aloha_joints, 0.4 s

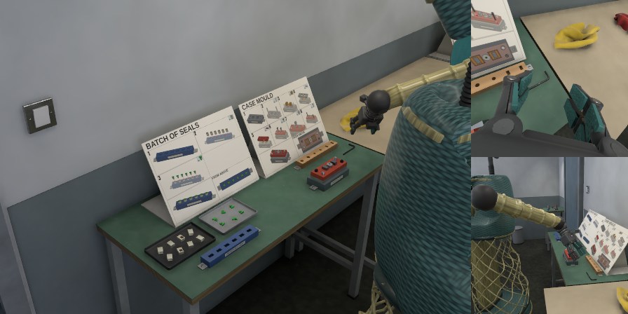R joints 104 56 56 118 43 68 101, 768 -335 140, 59 -26 -77, -40 -91 0, 70. Torso joints 708. Base. Camera -655 904 1058, 78 -37 -50, -43 -90 0
[1.815, 0.979, 0.972, 2.054, 0.747, 1.193, 1.768, 0.62, 0.708, 0.000, 0.000, 0.000]

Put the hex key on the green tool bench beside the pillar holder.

done
